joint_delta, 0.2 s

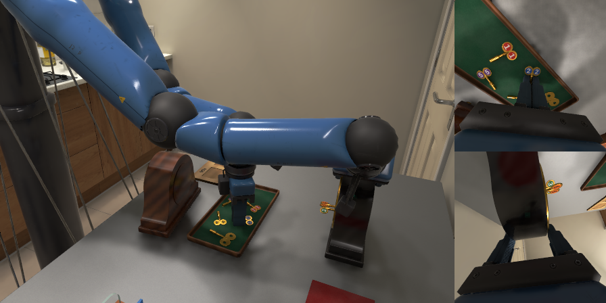R joints 16 43 54 50 -92 -82, 712 -217 154, 27 72 -64, -94 34 0, 67. L joints -47 36 56 0 -93 -121, 466 -194 16, 0 0 -100, 21 -98 0, 6. Torso joints 717. Base. Camera 471 -820 493, -5 90 -44, 100 5 0

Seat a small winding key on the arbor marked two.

R500502493499498500490 L500500499500501500494 B500500500
